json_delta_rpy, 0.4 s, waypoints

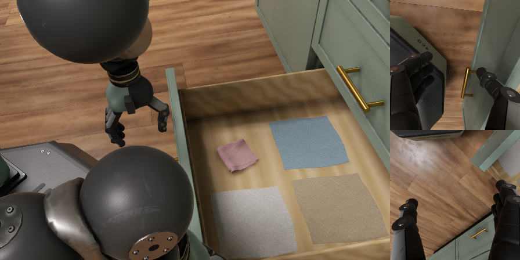R 403 79 412, 0 0 -100, 0 100 0, 126, tips 0 -75 145, 23 74 147, 0 74 147, -23 74 147. L 70 346 271, 2 1 -100, 70 71 2, 74, tips 0 47 145, 23 -45 147, 0 -45 147, -23 -45 147. Camera 526 5 863, -44 51 -74, 80 60 -7

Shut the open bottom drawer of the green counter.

{"right": {"position": {"x": -0.1, "y": 0.5, "z": -0.2}, "rotation": {"roll": 0.0, "pitch": -0.1, "yaw": 0.0}}, "left": {"position": {"x": 13.5, "y": 13.7, "z": 0.1}, "rotation": {"roll": 0.0, "pitch": 0.3, "yaw": -0.5}, "grip": 0.59, "thumb": {"thumb_x": 0.0, "thumb_y": 0.4, "thumb_z": 0.0}, "index": {"index_x": 0.0, "index_y": -0.3, "index_z": 0.0}, "middle": {"middle_x": 0.0, "middle_y": -0.3, "middle_z": 0.0}, "ring": {"ring_x": 0.0, "ring_y": -0.9, "ring_z": -0.1}}}
